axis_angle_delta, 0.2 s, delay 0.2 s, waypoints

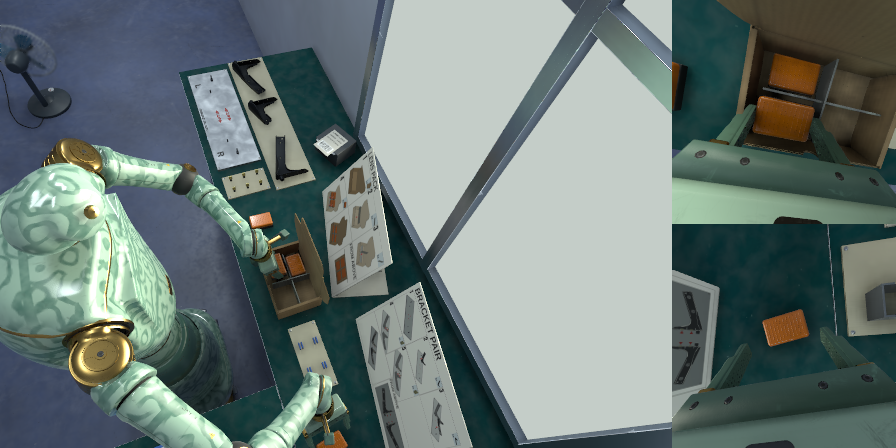R 431 -500 883, 6 -46 -89, -99 -12 -1, 96. L 454 28 871, 31 0 -95, -1 -100 -1, 75. Base. Camera 309 -537 2177, 26 42 -87, 92 -38 9

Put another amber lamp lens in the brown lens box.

right position: 0.0 0.0 0.0
left position: -0.1 -0.4 -2.0; rotation: -0.48 -0.67 0.56 0.8; gripper: 7.3
base: 0.0 0.0 0.0
